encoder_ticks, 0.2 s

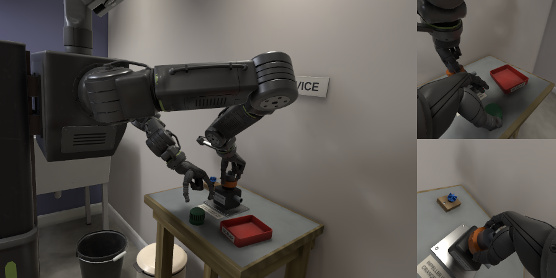R joints 106 38 -129 119 44 -52 92, 496 -116 98, -1 0 -100, 98 20 -1, 46, tips 13 10 105, 20 69 105, 3 68 105, -8 33 49, -18 33 44. L joints 67 13 -102 120 18 -70 118, 348 -151 79, -11 -49 -87, -98 21 0, 62, tips 13 -2 104, 20 -76 106, 5 -77 105, -8 -34 56, -18 -33 50. Torso joints 737. Camera -112 -748 421, 61 76 -21, 79 -61 9
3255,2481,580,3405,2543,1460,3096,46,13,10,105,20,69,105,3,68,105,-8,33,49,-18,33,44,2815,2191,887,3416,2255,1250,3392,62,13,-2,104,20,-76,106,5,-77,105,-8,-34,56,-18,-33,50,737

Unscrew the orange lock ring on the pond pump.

3274,2546,548,3342,2762,1757,2520,31,15,55,88,18,43,99,4,44,97,-8,34,48,-18,34,44,2816,2190,888,3418,2257,1248,3392,62,13,-2,105,20,-76,106,5,-76,105,-8,-34,56,-18,-33,50,736
